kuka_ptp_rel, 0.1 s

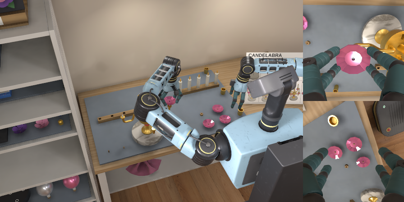R joints 105 45 -103 108 100 -79 -94, 461 -139 178, 4 9 -100, -91 42 0, 88, tips 19 -52 131, 19 52 132, -19 51 131, -19 -52 132. L joints 110 39 -106 85 -76 88 134, 531 202 217, 0 2 -100, 0 100 2, 45, tips 19 30 131, 19 -31 131, -19 -32 131, -19 31 131. Torso joints 646. Base. Camera -555 615 1285, 70 -21 -68, -30 -95 -3

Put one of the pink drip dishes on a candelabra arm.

R: GRIP(88.7)
L: PTP_REL {A1 -0.12, A2 0.11, A3 -0.06, A4 0.12, A5 -0.11, A6 -0.16, A7 0.01}
L: GRIP(30.6)
